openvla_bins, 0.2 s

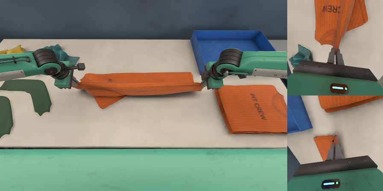R 296 -57 680, -1 28 96, -1 96 -28, 4. L -337 -62 683, 0 27 96, 0 96 -27, 6. Base. Head 0 57. Camera 669, 0 -54 -84

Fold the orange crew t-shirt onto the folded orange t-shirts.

128 150 132 139 128 128 3 128 150 132 137 128 128 17 128 128 128 128 128
